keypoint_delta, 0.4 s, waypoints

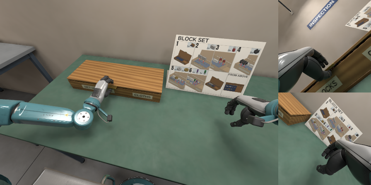R 342 361 201, 0 100 0, 21 0 98, 34, tips 15 22 124, 21 71 125, 4 72 125. L -151 402 412, 17 57 80, -12 82 -56, 22, tips 16 -29 124, 21 -65 125, 4 -66 125. Base. Head 12 48. Camera 490, 0 74 67, 100 0 0

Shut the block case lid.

R500500500499500496501500504t500500500i500500500m500500501 L500507499500496503499504498t500498500i500500500m500500500
